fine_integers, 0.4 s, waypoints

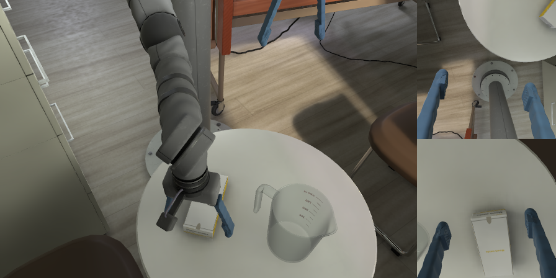R 644 -408 741, 4 3 -100, -77 -64 -5, 124. L 491 -33 983, 0 0 -100, -42 -91 0, 124. Camera 933 -585 1385, -54 39 -74, 58 81 0
64421,-40836,74127,-28015,13127,-371,12371,49057,-3273,98256,30682,-6745,5,12400

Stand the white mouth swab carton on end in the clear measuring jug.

64392,-40720,69663,-28016,13130,-339,10771,49053,-3273,98255,30682,-6745,5,12400
